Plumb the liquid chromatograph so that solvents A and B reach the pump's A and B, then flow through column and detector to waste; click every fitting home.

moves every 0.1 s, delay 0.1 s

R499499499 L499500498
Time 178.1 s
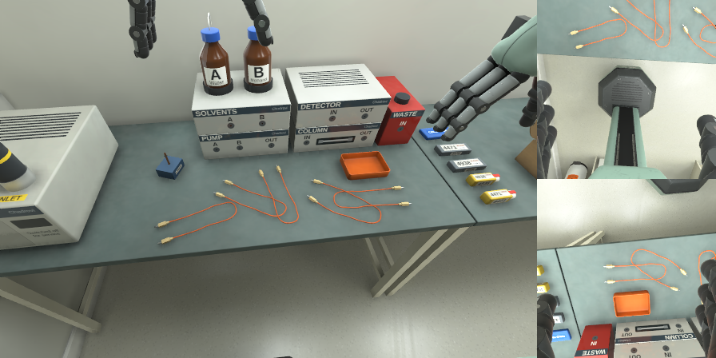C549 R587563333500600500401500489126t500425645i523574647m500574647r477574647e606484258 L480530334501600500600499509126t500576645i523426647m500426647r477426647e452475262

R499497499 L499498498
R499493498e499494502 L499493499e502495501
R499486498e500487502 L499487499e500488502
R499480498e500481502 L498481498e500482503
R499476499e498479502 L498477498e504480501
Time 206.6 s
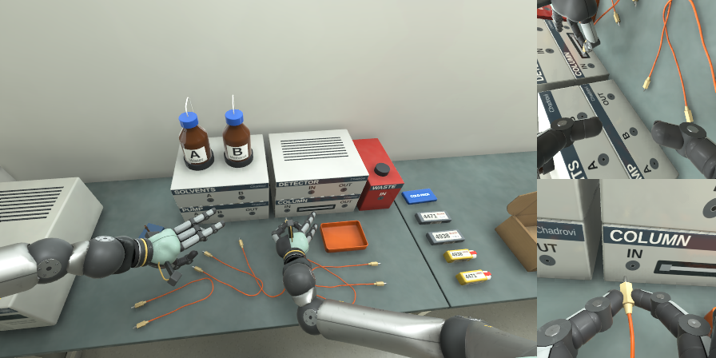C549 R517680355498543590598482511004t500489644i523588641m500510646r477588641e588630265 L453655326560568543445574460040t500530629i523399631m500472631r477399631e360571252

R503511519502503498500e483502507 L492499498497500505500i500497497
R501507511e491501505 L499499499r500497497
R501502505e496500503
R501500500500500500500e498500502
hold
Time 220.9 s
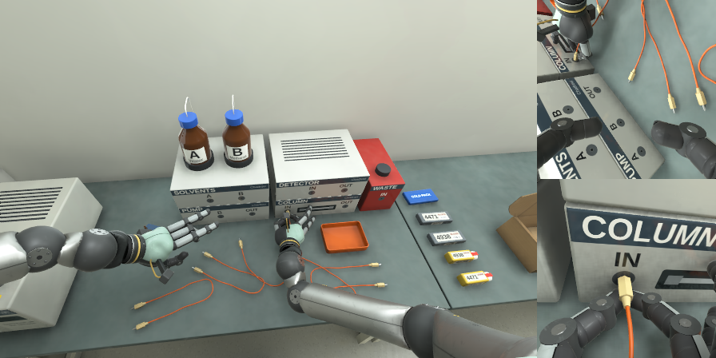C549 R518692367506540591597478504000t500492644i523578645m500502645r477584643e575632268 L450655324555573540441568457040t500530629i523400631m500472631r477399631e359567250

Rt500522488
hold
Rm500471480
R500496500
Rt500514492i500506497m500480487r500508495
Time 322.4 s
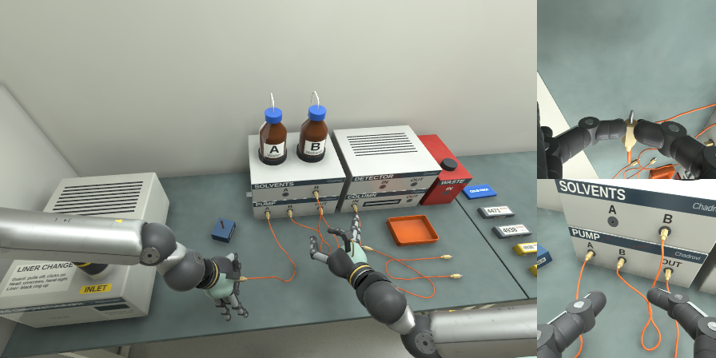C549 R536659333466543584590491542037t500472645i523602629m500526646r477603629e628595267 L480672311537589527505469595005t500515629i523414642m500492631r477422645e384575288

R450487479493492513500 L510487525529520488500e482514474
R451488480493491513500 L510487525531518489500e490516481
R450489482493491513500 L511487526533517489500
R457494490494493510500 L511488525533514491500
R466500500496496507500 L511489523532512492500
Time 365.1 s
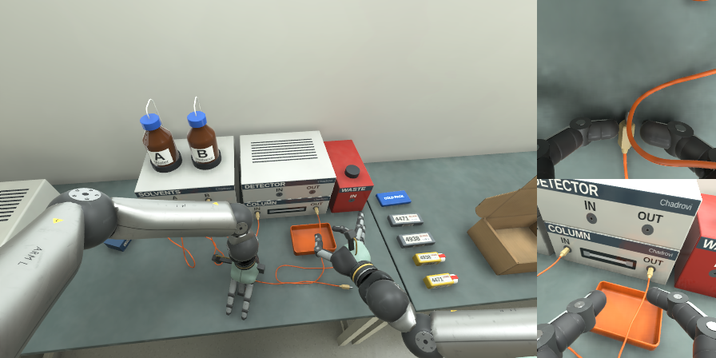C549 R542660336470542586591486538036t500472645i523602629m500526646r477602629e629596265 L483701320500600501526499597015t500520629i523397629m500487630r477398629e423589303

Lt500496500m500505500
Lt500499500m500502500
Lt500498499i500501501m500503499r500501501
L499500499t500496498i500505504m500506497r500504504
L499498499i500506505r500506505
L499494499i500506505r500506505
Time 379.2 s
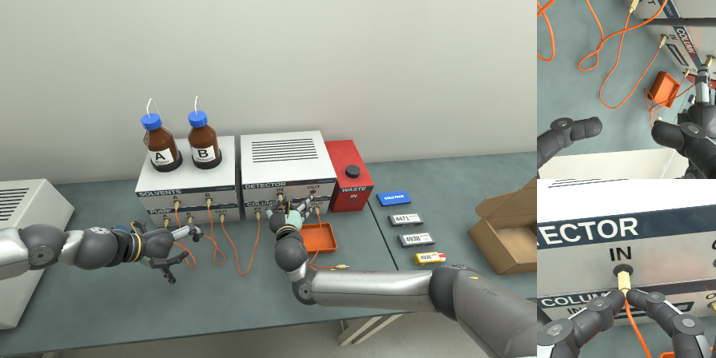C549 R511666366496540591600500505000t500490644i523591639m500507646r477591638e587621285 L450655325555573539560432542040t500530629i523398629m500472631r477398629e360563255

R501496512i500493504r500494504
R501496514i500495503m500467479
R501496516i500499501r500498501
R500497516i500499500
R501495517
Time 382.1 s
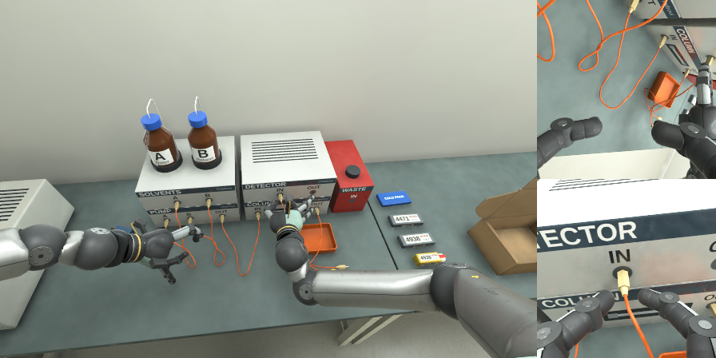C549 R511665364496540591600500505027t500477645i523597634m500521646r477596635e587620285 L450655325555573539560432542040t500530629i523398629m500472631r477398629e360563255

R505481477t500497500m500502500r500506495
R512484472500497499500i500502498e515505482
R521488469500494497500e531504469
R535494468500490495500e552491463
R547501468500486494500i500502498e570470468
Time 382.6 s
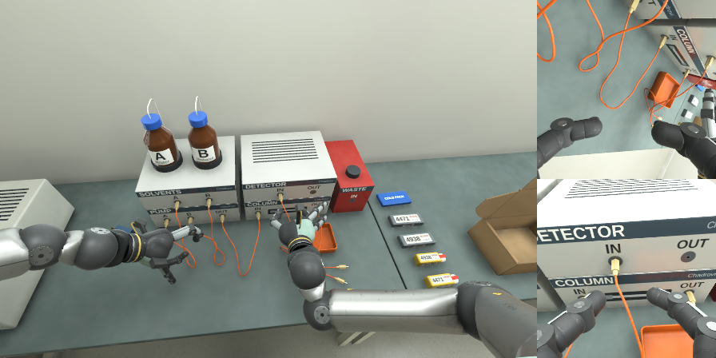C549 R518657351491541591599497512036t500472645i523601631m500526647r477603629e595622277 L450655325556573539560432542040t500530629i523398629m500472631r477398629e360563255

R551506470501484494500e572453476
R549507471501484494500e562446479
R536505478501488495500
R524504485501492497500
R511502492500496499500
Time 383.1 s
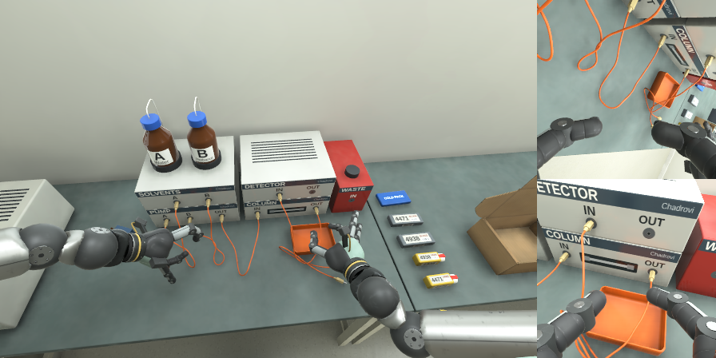C549 R540659337473542587592486536036t500472645i523600631m500526647r477603629e626600264 L450655325555573539560432542040t500530629i523398629m500472631r477398629e359563255

hold
hold
hold
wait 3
R499499500
hold
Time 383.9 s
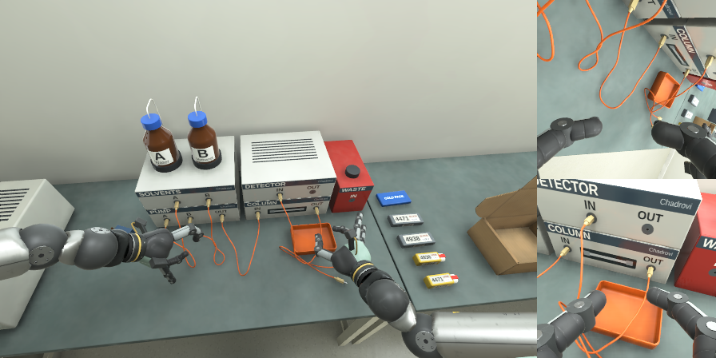C549 R542660336471542586591486538036t500472645i523600631m500526647r477603629e630597262 L450655325555573539560432542040t500530629i523398629m500472631r477398629e360563255

hold
hold
B500497500
B500487500
B500473500
B500459500
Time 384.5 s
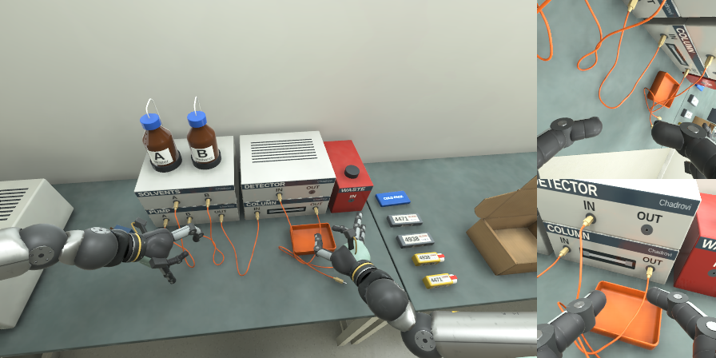C549 R542660336471542586591485538036t500472645i523600631m500526647r477603629e631597263 L450655325556573539559432542040t500530629i523398629m500472631r477398629e361563255

B500448500
B500442500
R501500499501499500500 B501440500
R499499499 B501444499
B500449499
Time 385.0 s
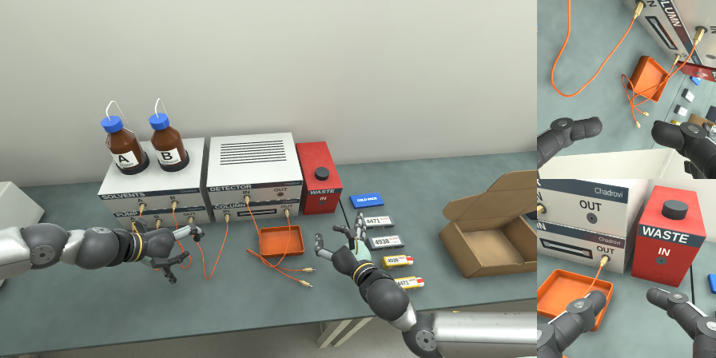C549 R542660336471542586591486538036t500472645i523600631m500526647r477603629e629597262 L450655325555573539560432542040t500530629i523398629m500472631r477398629e359563255

B500459500
B500472500
B500485500
hold
hold
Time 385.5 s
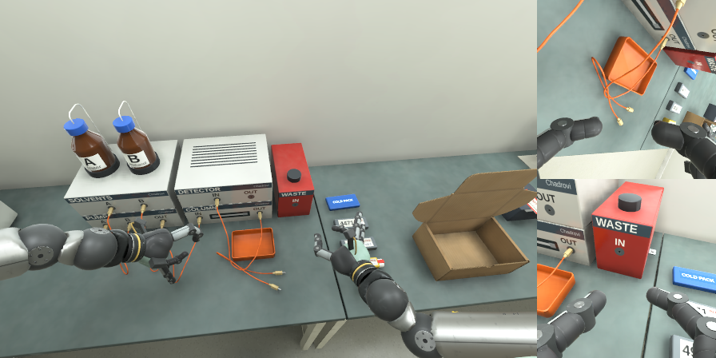C549 R540660336470542586591486539036t500472645i523600631m500526647r477603629e627597262 L448655325555574539560432542040t500530629i523398629m500472631r477398629e357563255

hold
hold
hold
hold
hold
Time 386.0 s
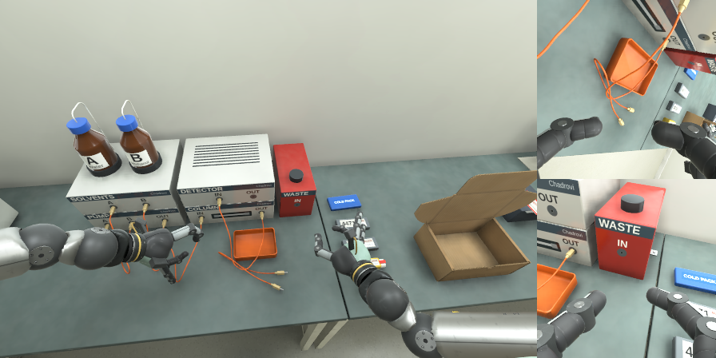C549 R542660336470542586591485538036t500472645i523600631m500526647r477603629e630597262 L450655325555573539560432542040t500530629i523398629m500472631r477398629e360563255

hold
hold
L501500499
L508503497497498502500
L518507495494496504500
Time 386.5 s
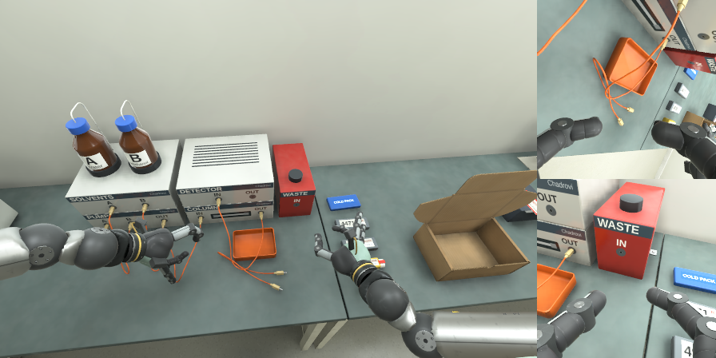C549 R542660336470542586591485538036t500472645i523600631m500526647r477603629e630597262 L450655325555573539560432542040t500530629i523398629m500472631r477398629e360563255

L532514493489494507500
L544520491485491510500
L551523490484489512500
L552524489484488513500
L553523489484487514500
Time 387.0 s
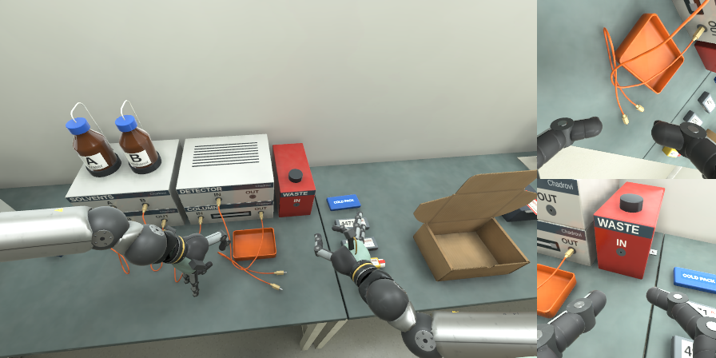C549 R542660336471542586591485538036t500472645i523600631m500526647r477603629e630597262 L471666321537589526560455566040t500530629i523398629m500472631r477398629e382569288

L553523489485486515500
L552525489486486515500
L549526489487487514500
L541527489490490512500
L533528491493492509500
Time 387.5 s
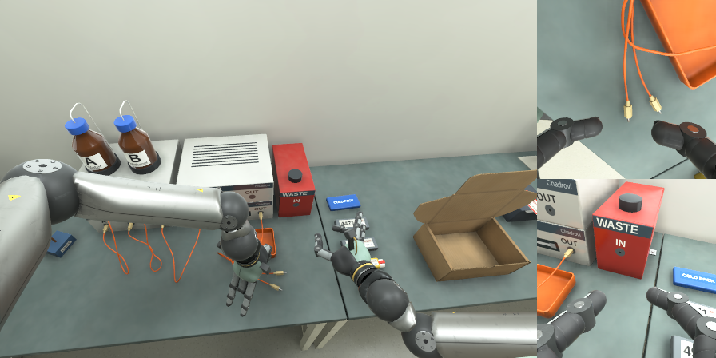C549 R541660336470542586591486538036t500472645i523600631m500526647r477603629e629597262 L497680315508599506548491587040t500530629i523398629m500472631r477398629e428579308

L521523494496495506500
L511515496498497503500
L505508497
hold
L499499499500500500500
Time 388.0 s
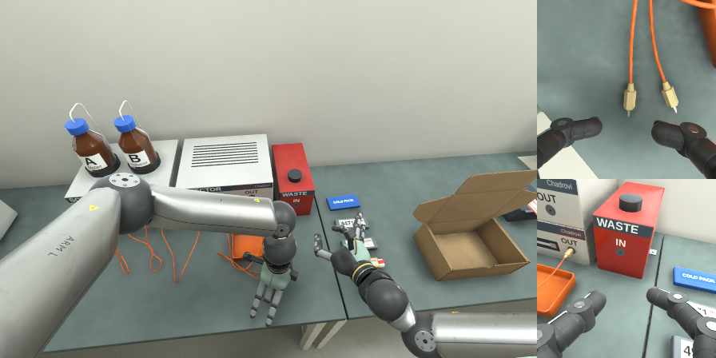C549 R541660336470542586591485538036t500472645i523600631m500526647r477603629e629597262 L505690313500600500543500590040t500530629i523398629m500472631r477398629e440585307

L499499499
hold
hold
hold
hold
L498499499
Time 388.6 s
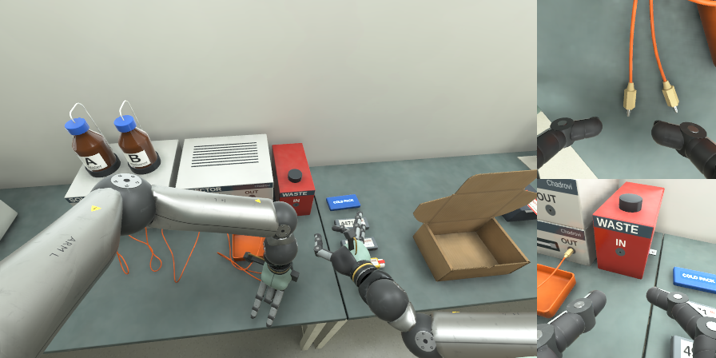C549 R541660336470542586591485538036t500472645i523600631m500526647r477603629e629597262 L505690313500600500543500590040t500530629i523398629m500472631r477398629e441585307

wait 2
L499499499
hold
L499502499t500497500m500503499
L500511500t500495500m500506499
L501517500500499500500t500495500
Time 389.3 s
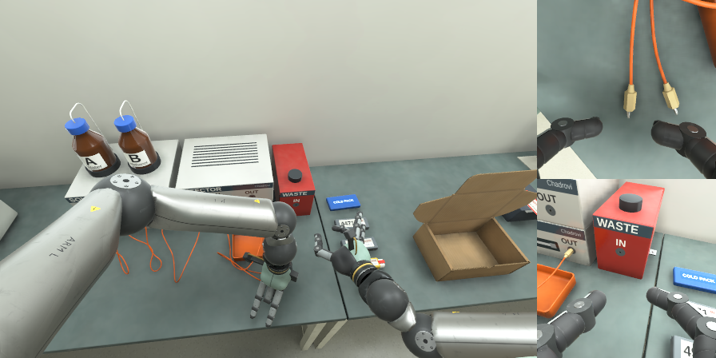C549 R541660336470542586591485538036t500472645i523600631m500526647r477603629e629597262 L505692313500600500543500590036t500528629i523398629m500475631r477398629e441586307

L501518500t500496500m500505500
L501517500t500497500m500505500
L500513499t500497500m500505500
L500509499t500497500m500505500
L498506499t500496500m500505500
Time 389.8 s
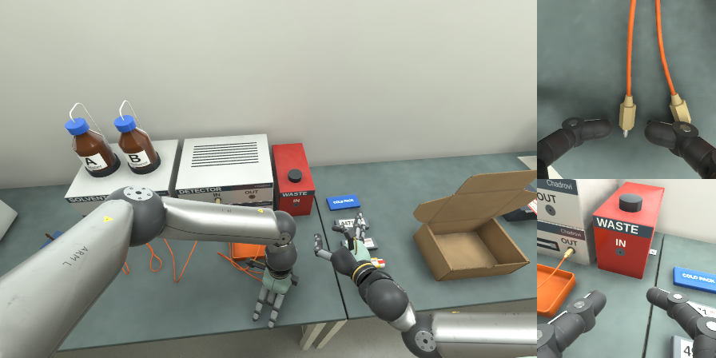C549 R541660336470542586591485538036t500472645i523600631m500526647r477603629e629597262 L506699314500600500542500591025t500524629i523398629m500481630r477398629e444590305

Lt500496500m500505500
Lt500496500m500505500
L499500499t500496500m500505500
Lt500496500m500505500
Lt500496500m500505500
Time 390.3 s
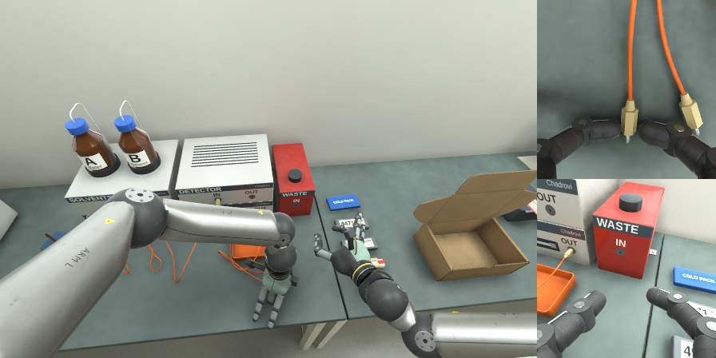C549 R541660336470542586591485538036t500472645i523600631m500526647r477603629e629597262 L506701314500600500542500591013t500519629i523398629m500488630r477398629e444591304

Lt500496500m500505500
Lt500500499m500501499
Lt500498498i500502501m500504497r500502501
Li500504503r500504503
Lt500497499i500505504m500505498r500506505
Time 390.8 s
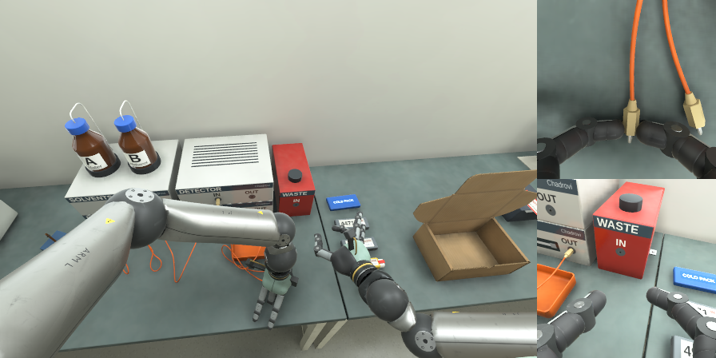C549 R541660336470542586591486538036t500472645i523600631m500526647r477603629e629597262 L506701314500600500542500591009t500517628i523399631m500491630r477399630e444591304

L499499499i500506505r500506505
L499496499i500506505r500506505
L499492499t500496499i500506505m500505498r500506505
L499489500i500506505r500506505
L499486499t500496499i500505503m500505498r500505503
L499484499i500503502m500507497r500503502
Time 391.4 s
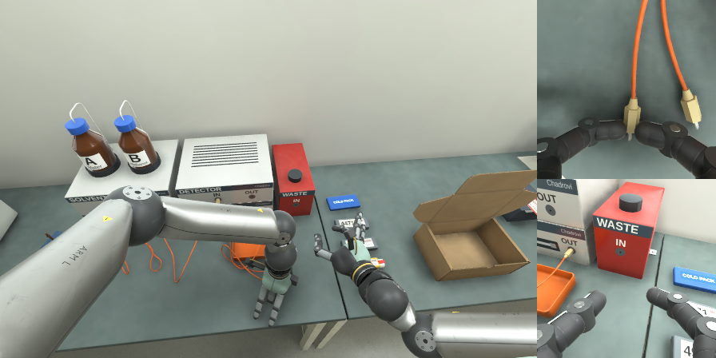C549 R541660336470542586591486538036t500472645i523600631m500526647r477603629e629597262 L506697314500600500542500591006t500516628i523407637m500492630r477407637e443589305

L500485499t500495498i500502501m500508496r500502501
Li500505503m500509495r500505503
Lt500494497i500506504r500506504
Li500507504r500507504
L499499499
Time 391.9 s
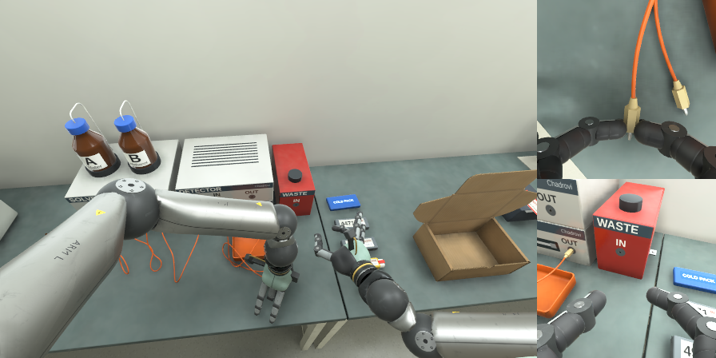C549 R541660336470542586591485538036t500472645i523600631m500526647r477603629e629597262 L506693314500600500542500591005t500515629i523413641m500492631r477413641e442587306

L499496499500498500500
L499488499501495499500i500503501r500503501
L499477499502490498500
L498462499502483497500i500503501r500503501e484484506
L498451499502478496500i500503501r500503501e484469510
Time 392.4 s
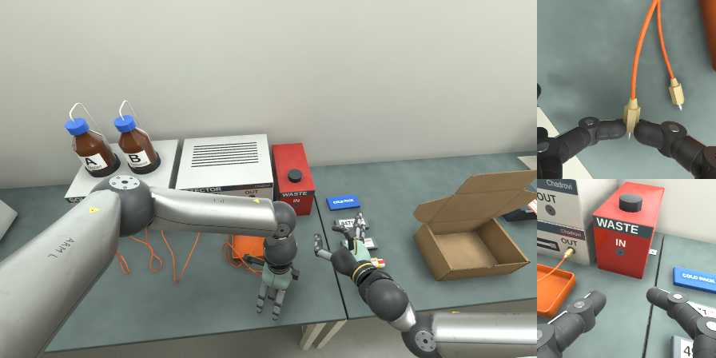C549 R541660336470542586591486538036t500472645i523600631m500526647r477603629e629597262 L506688313501600501534498594005t500515629i523419644m500492631r477419644e439585307

L498445499502476495500e486456512
L498443499501475495500e488452510
L498443499500474495500e490450507
L497442499500474494500e488447504
Re501501501 L496443500501473492500e479458499
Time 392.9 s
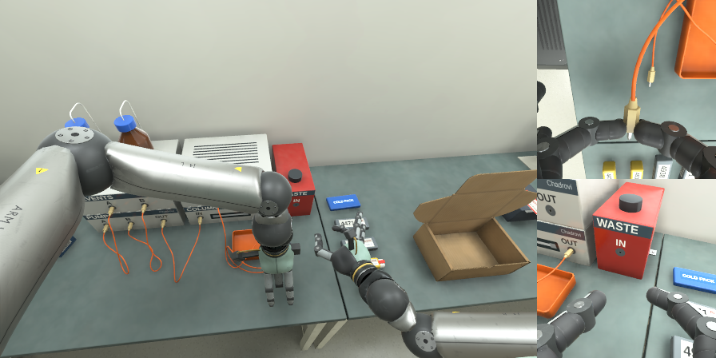C549 R542660336470542586591485538036t500472645i523600631m500526647r477603629e629597262 L506659313509599507489494599005t500515629i523422645m500492631r477422645e431562312

L493441503501472489500e468470494
L488441507502470485500e457476489
L485440510502469482500
L484439510501469480500
L484439511499469478500
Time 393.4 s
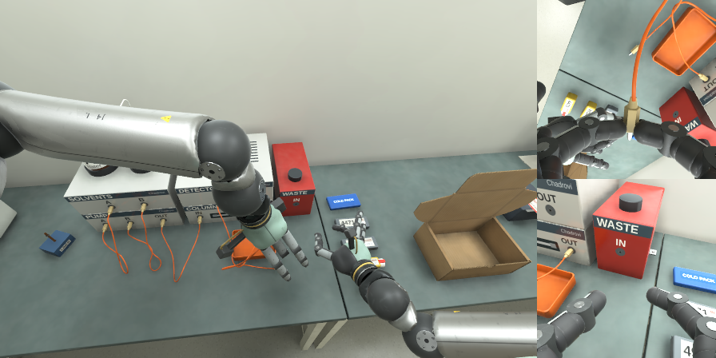C549 R541659336470542586591485538036t500472645i523600631m500526647r477603629e629596262 L502625317526595519439501579005t500515629i523422645m500492631r477422645e412544308

L484439511497470477500
L484440511496471476500e451491469
L483442511495473475500e457499468
L480447510494476476500e459507467
L473458509493479478500e459510462
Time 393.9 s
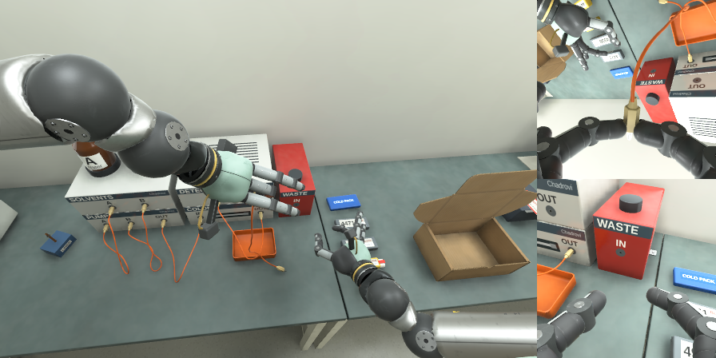C549 R542660336470542586591486538036t500472645i523600631m500526647r477603629e629597262 L494593324550579535414538535005t500515629i523422645m500492631r477422645e386540292

L465469508494483481500
L458482506494487485500
L452491505494489487500
L451494505494490488500
L450495505494491488500
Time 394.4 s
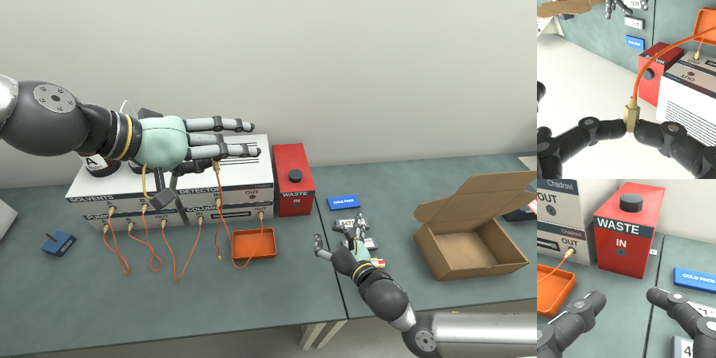C549 R542660336470542586591485538036t500472645i523600631m500526647r477603629e630597262 L474578328561565544426567504005t500515629i523422645m500492631r477422645e364547267

L450494505494491489500
L450494505494491488500
L452494505494492488500
L453495505493492489500
L455496505493492489500
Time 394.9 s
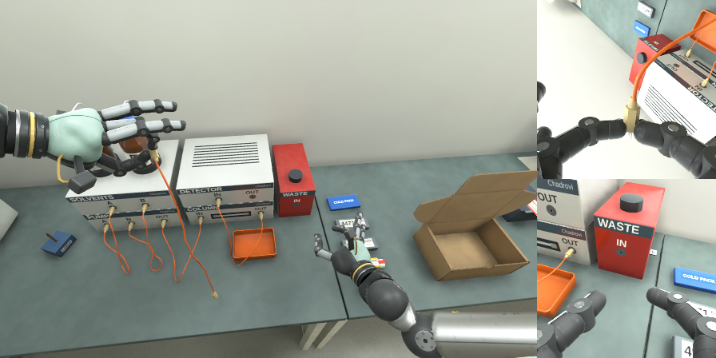C549 R542660336470542586591485538036t500472645i523600631m500526647r477603629e630597263 L444575332568555548446582482005t500515629i523422645m500492631r477422645e354552234

L462499505495493490500
L476504503497496493500
L489510501498498496500
L499514500499499498500
L505515500
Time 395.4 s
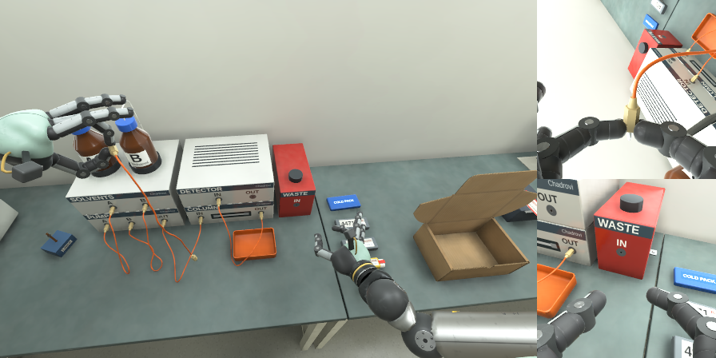C549 R542660336470542586591485538036t500472645i523600631m500526647r477603629e630597263 L430577334571550550459587472005t500515629i523422645m500492631r477422645e354552226

L507516499
L507517498
L506517499
L506517499
L506516499
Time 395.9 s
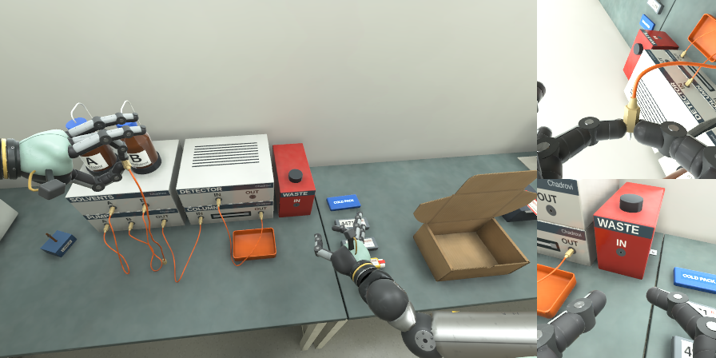C549 R542660336470542586591485538036t500472645i523600631m500526647r477603629e630597263 L432586334571549551460587472005t500515629i523422645m500492631r477422645e354553226

L507517498500500499500
L508517499
L511521499501500499500
L518527499502500499500
R498499498500500501500 L527534500502500497500
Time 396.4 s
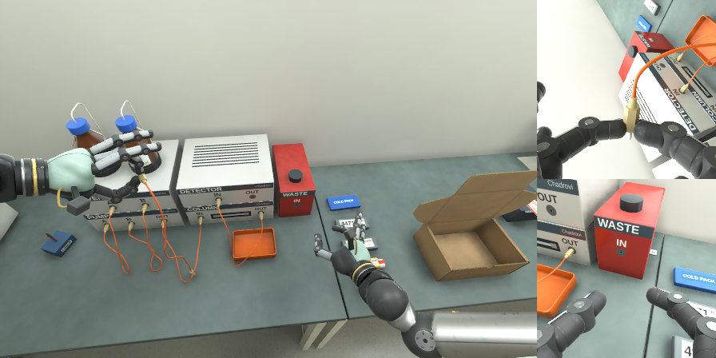C549 R542660336470542586591485538036t500472645i523600631m500526647r477603629e630597263 L437598334572548551461588472005t500515629i523422645m500492631r477422645e354556229

R491497495499498503500 L536541500503500496500
R480494491497496505500 L541546500503500496500e505521531
R467491486495495508500 L543547500503499496500e508525535
R456489481493493512500 L542546501504499496500
R451487479492491513500 L542547500504500495500t500495498m500510494
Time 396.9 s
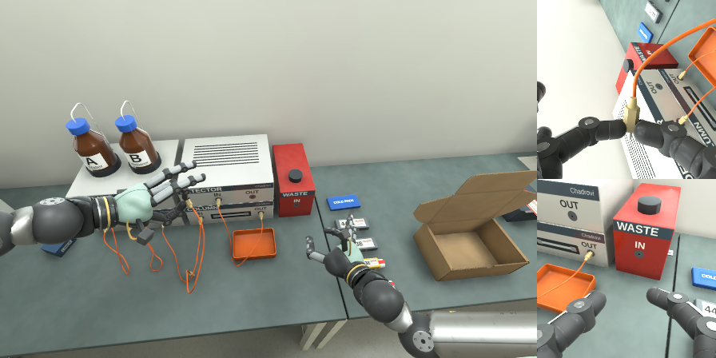C549 R533658333463543583590494543036t500472645i523600631m500526647r477603629e629598263 L456619335574541553467591476005t500515629i523422645m500492631r477422645e356565242

R450487479492491514500 L543548500503500495500
R452489482493492513500e487510512 L543548500503500496500
R456493488495493511500e485511514 L542546500503500496500
R464498498496495508500e483512514 L541545501503499496500
R474504505498497504500e485511513 L535539500503499496500
